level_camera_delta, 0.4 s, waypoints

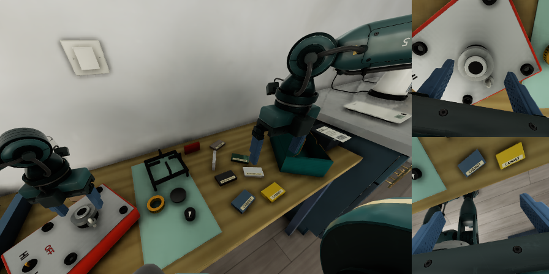R 169 233 269, 0 100 0, 94 0 33, 110. L -336 377 213, 0 100 1, 97 0 23, 75. Base. Camera 493, 0 57 82, 100 0 0

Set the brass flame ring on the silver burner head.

R500500500 L580483534500522500500 B500500500
